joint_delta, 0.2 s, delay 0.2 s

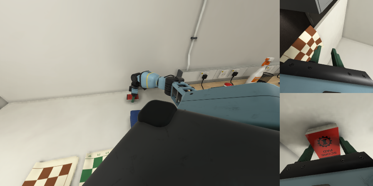R joints 72 60 -64 57 88 -71 -47, 525 -556 864, 16 14 -98, -63 77 1, 81. L joints 76 50 -96 144 -4 -96 3, 412 185 981, 87 3 -50, 50 -1 87, 34. Torso joints 485. Base. Head -55 38. Camera 105 -71 1420, 45 -65 -62, -82 -57 0

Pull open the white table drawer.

R500500500500500500500489 B500500500 E501500
